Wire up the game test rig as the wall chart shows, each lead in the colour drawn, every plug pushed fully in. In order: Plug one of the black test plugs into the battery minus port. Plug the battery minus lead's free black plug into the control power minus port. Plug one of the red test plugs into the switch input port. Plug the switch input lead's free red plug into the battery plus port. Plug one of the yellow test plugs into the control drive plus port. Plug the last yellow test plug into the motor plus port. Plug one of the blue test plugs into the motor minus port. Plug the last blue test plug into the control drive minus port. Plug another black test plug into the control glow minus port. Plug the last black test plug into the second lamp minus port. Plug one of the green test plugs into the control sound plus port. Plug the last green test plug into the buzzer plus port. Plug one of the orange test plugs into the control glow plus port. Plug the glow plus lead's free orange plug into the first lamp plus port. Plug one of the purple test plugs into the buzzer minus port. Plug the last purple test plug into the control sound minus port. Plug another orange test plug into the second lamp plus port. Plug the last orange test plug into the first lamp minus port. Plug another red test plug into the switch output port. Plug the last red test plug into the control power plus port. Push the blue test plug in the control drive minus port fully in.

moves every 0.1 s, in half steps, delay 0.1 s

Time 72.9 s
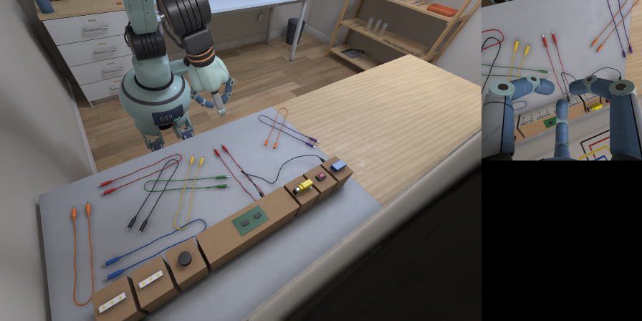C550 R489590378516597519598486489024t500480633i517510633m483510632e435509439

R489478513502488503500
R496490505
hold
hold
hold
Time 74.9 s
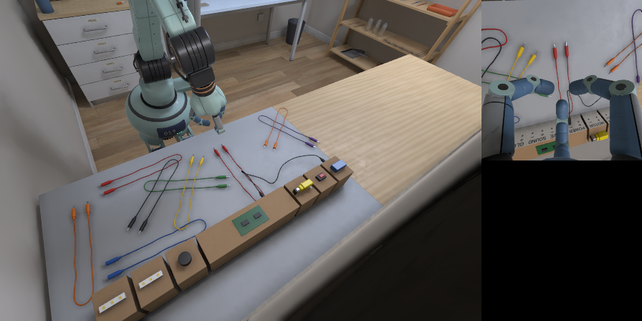C550 R487614380512597521599488497024t500480633i517510633m483510632e435533439

R500540500e500542500
R500542500e500542500
R500538500e501540502
R500536500e499538503
R501536502e499538503
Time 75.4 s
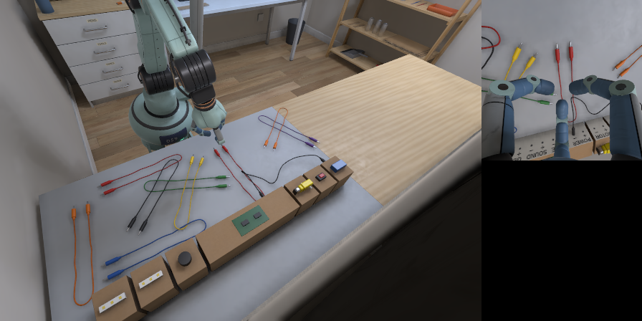C550 R487626380512597521599488497024t500480633i517510633m483510632e435546439

R499530503e497536504
R498522501e497530504
R498512501
hold
hold
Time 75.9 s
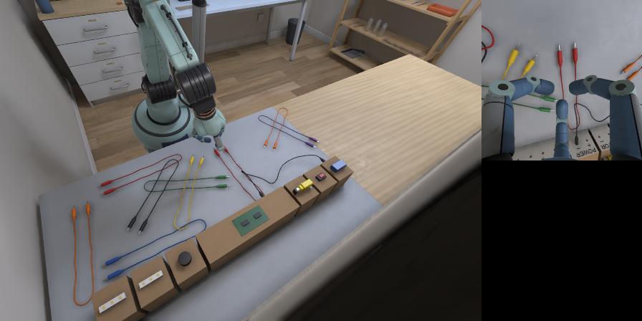C550 R487632380512597521599488497024t500480633i517510633m483510632e435552440

hold
hold
R509510500500492500500
R518520499501480502500
R519524496503460505500
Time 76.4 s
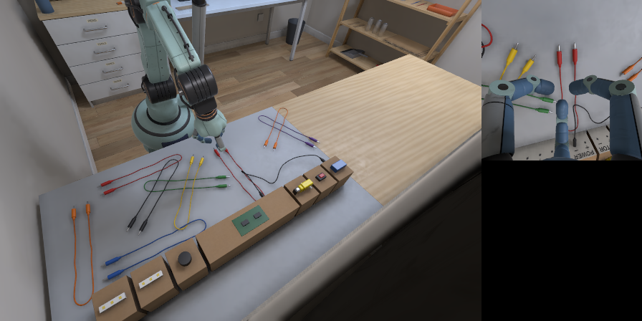C550 R489634380510597522599488504024t500480633i517510633m483510632e437553438

R515524498506440506500
R511522499509432504500
R509520500511428503500
R509520500514430501500
R509520500517432502500
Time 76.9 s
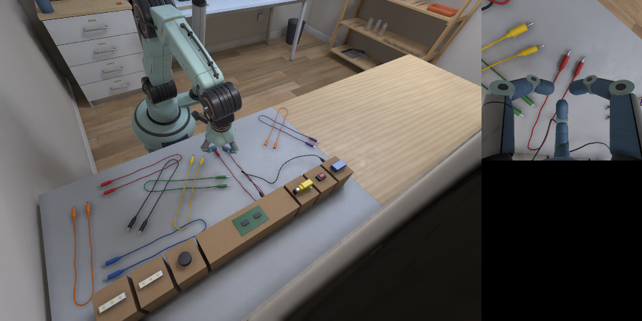C550 R491639380490595531579488560024t500480633i517510633m483510632e446559428

R507520501519438501500
R507520501518450499500
R504524503513466499500
R502524503506482499500
R502516503502494499500
